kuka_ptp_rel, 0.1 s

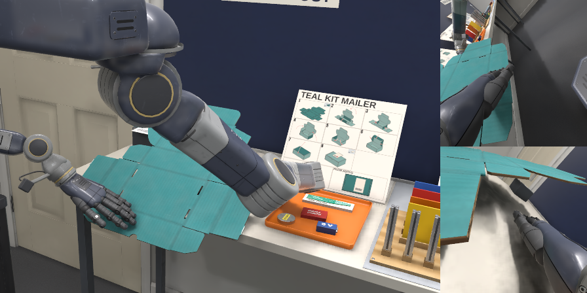R joints 35 52 -64 32 113 -62 -97, 614 -189 763, 16 34 -93, 40 84 38, 29, tips 56 104 75, 26 141 100, 4 153 102, -18 144 98, -40 121 87. L joints 86 51 -131 110 63 -36 -52, 321 110 751, 19 -5 -98, -18 98 -8, 29, tips 55 -104 74, 27 -142 99, 4 -153 102, -16 -145 98, -40 -123 85. Torso joints 573. Base. Camera -469 -616 1344, 85 41 -33, 45 -89 5

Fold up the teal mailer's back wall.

R: PTP_REL {A1 -1.93, A2 -0.13, A3 0.14, A4 -0.09, A5 0.02, A6 1.03, A7 0.33}
R: GRIP(28.4)
L: PTP_REL {A1 0.01, A2 -0.05, A3 -0.17, A4 -0.25, A5 0.07, A6 0.23, A7 -0.22}
L: GRIP(27.8)
SET_torso({t1 2.6})
